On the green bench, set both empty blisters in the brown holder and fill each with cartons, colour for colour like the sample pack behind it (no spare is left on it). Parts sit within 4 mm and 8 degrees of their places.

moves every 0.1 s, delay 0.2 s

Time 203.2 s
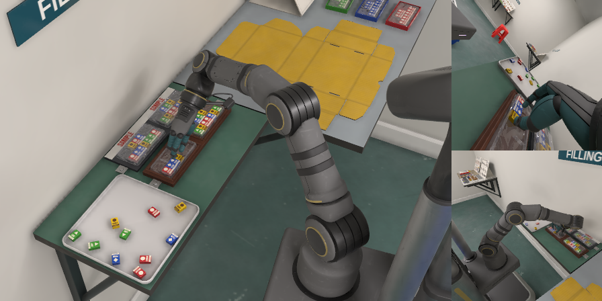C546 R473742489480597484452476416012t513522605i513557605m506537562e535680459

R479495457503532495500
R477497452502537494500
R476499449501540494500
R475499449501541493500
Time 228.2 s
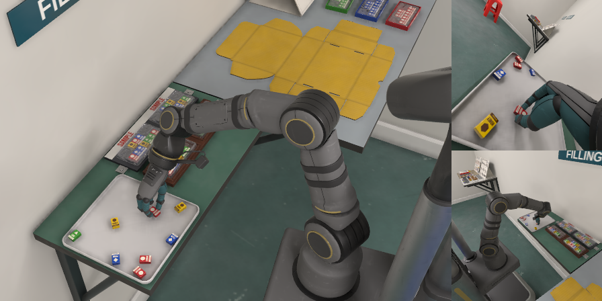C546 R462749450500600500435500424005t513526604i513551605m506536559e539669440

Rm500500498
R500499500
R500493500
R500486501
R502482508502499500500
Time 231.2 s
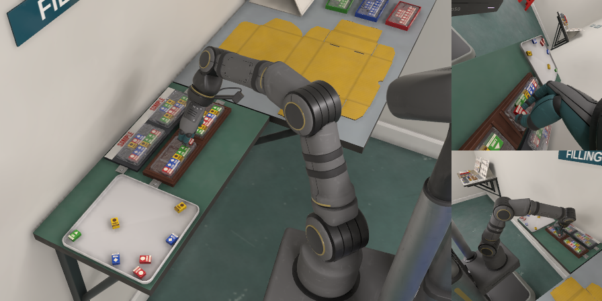C546 R479743501484595526451515414005t513526605i513551605m506536557e542673452

R500502499
R501501497499500500500
R500500499493499498500
R500500502486497496500
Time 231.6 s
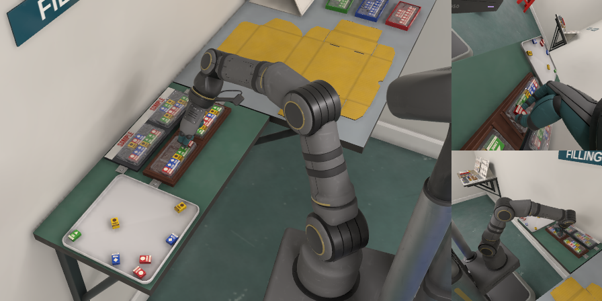C546 R479744500483595525451513414005t513526605i513551605m506536557e542674452

R498501505481497493500
R498502506481498491500t500504499i500496499
R498502504487499493500t500501500i500499500
Rt500499500i500501500
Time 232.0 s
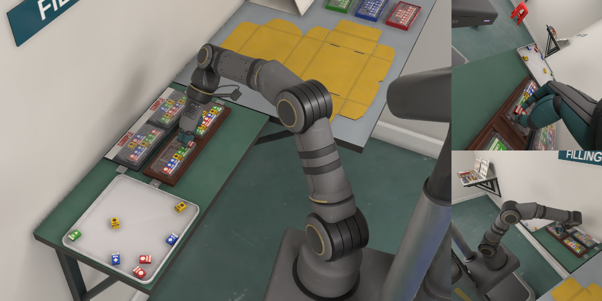C546 R479745501490599506454500411005t513526605i513551605m506536556e538680461

Rt500498500i500501500
Rt500498500i500502500
Rt500497500i500503500
Rt500496500i500505500
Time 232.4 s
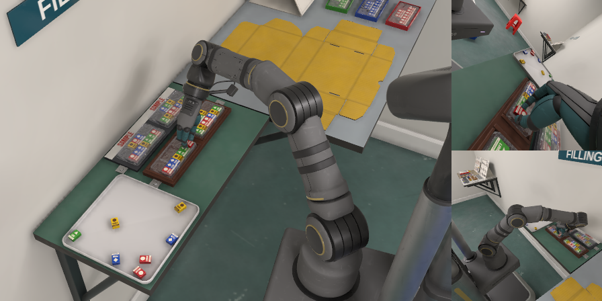C546 R479745501493600500454497411007t513524605i513552606m506536556e536683463

Ri500505500
Ri500504500
hold
hold
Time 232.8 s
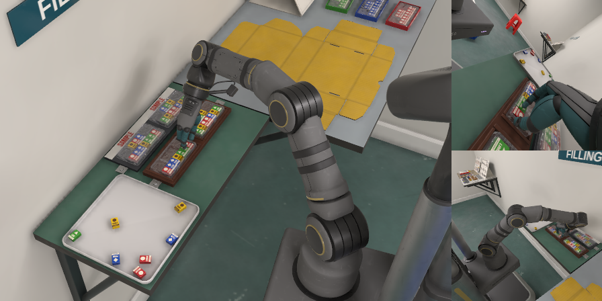C546 R479745501493600500454497411013t513521605i513557605m506536556e536683463

Rt501500500
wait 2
R500493500
R499488499
R495487493500503500500t500501500m500500502
R489491485499506499500t499501500i499499500m500500504
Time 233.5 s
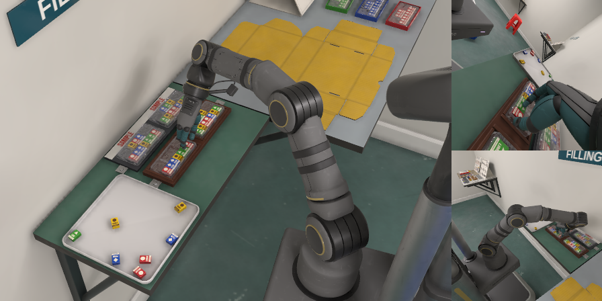C546 R479743501493600501454497411014t514520605i513558605m506536556e536683463

R480495471499511499500m500500504
R472497459500515498500i500499500m500500503
R465498448500520498500
R461498441500523498500m500500502
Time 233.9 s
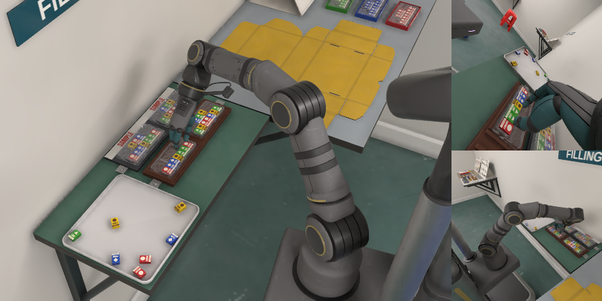C546 R473741492494600501445497417013t513521605i513557605m506536560e537678457

R458499437499524498500
R457499436499524499500
R457500436499524499500
R458502437499524499500
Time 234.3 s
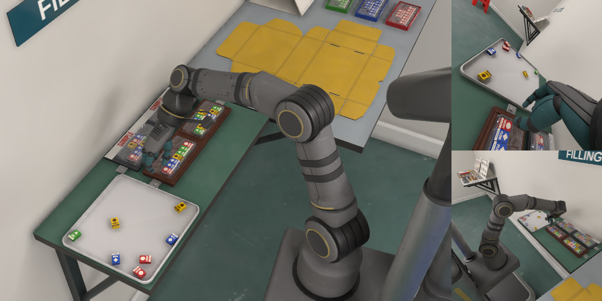C546 R459741470497600502424499436013t513521605i513557605m506536562e538671444

R461506442499522499500
R466510450499519499500
R474512462499515500500
R482512473499510500500
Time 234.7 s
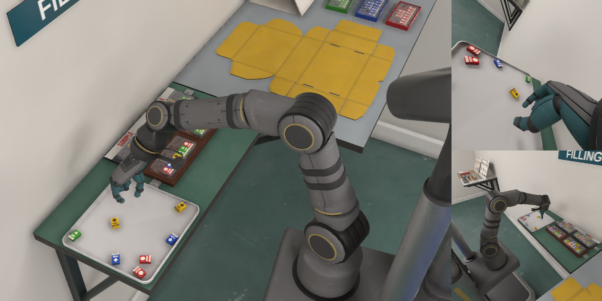C546 R446743450500600501409500459013t513521605i513557605m506536562e537669436

R490508486
R496504494500502500500
hold
hold
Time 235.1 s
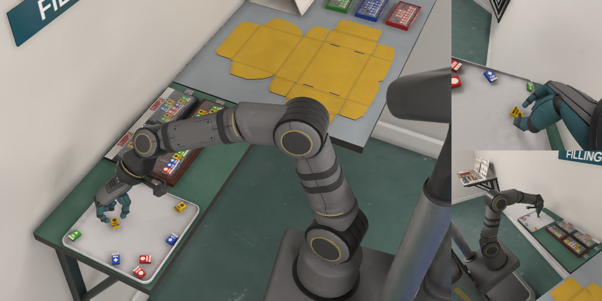C546 R441746442500600500406500467013t513521605i513557605m506536562e535670435

hold
hold
hold
R500500502
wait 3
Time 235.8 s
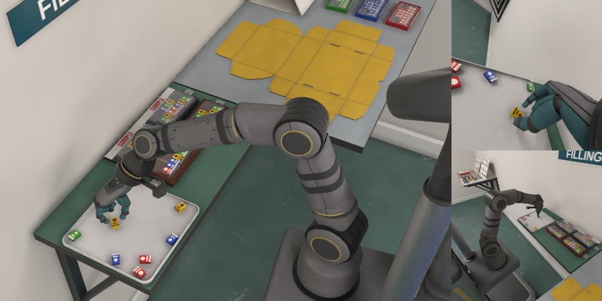C546 R441746442500600501406500467013t513521605i513557605m506536562e535670435

R499503501
R499507501499501500500
R499509501
R500509501
hold
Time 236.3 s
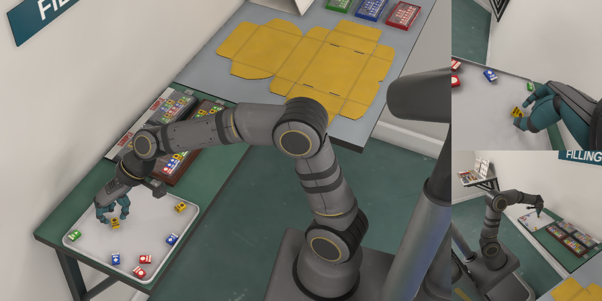C546 R441747443500600500405500468013t513521605i513557605m506536562e534670435

hold
hold
Rt500503500i500497500
R499500500t500505500i500495500
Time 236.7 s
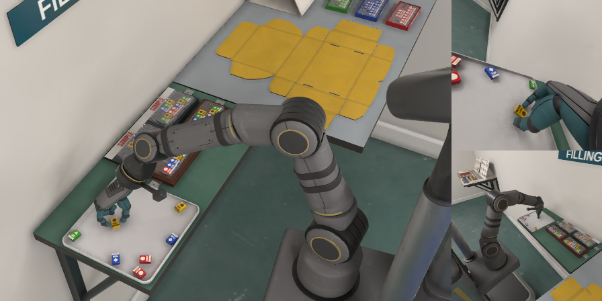C546 R441749443500600500405500468012t513521605i513557605m506536562e534670436

Rt500505500i500495500
Rt500505500i500494500
Rt500505500
Rt500504499i500496499m500500499
Rt500505498i501495498m500500498
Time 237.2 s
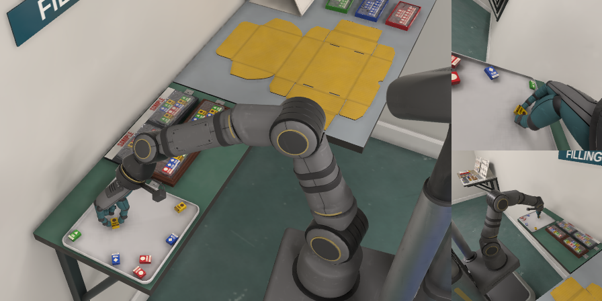C546 R441749443500600500405500468005t513526605i513552606m506536562e534670436

Rt500507498i501493498m500500497
Rt500508498i501492498
Rt501508498m500500497
hold
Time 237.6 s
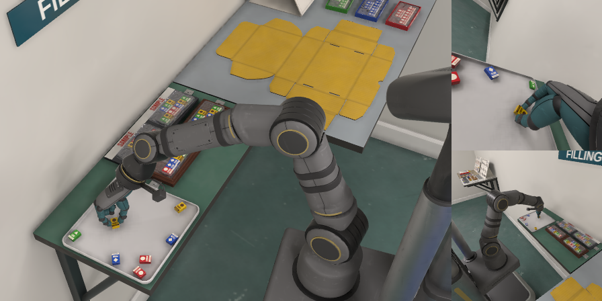C546 R441749443500600500405500468004t512527605i513551606m506536560e534670436

hold
R500493501m500500498
R501486502
R504481508500497501500
R509481516501492503500
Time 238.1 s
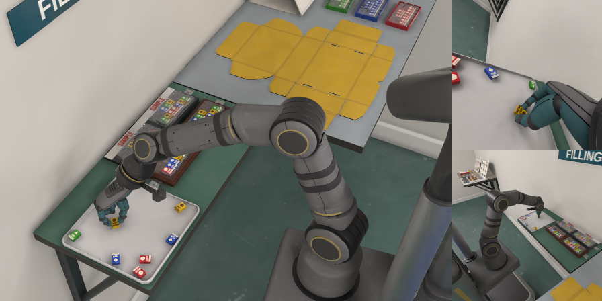C546 R441748443500600500405500468004t513527605i513551606m506536557e534670435

R517482529501486505500
R524485542501480507500
R531490554500475508500
R534495561499471510500
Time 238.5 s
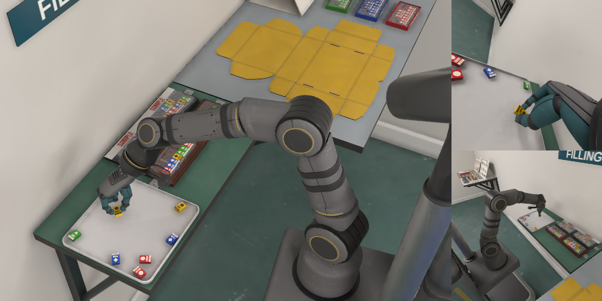C546 R445742449496600500409497458004t513527605i513551606m506536556e538669437

R537500565499469510500
R537502566498469510500
R534505561497472509500
R530507554497476508500
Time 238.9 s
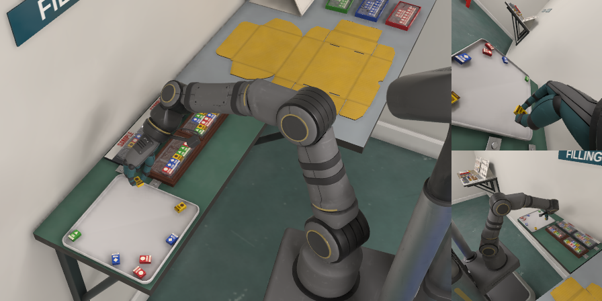C546 R456740470485599497430487430004t513527605i513551606m506536556e537674450

R523508540497481506500
R516507528498487504500
R508505515499493501500
R503503507500497500500
